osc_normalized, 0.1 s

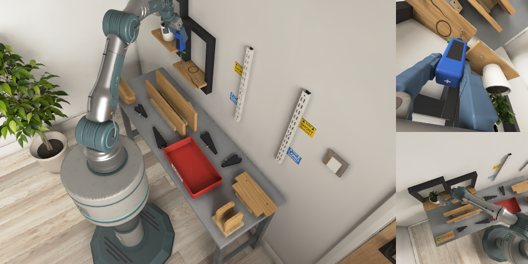R 755 217 466, 39 0 -92, -2 100 0, 41. Base. Camera -306 -725 1373, 51 38 -77, 61 -79 2

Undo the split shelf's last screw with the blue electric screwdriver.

[-0.011, 0.005, 0.034, -0.002, 0.007, 0.014, 0.33, 0.000, 0.000, 0.000]
